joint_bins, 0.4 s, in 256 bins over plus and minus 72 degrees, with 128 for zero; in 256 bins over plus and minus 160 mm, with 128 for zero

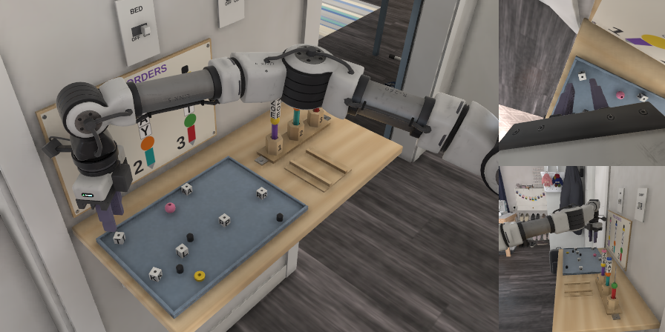R joints -12 99 -92 59 -81 93 -147, 735 433 71, 0 0 -100, 60 -80 0, 29. Torso joints 557. Camera 170 684 670, 52 -56 -65, -73 -68 -1

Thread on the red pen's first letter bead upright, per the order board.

128 127 127 129 127 127 128 68 128
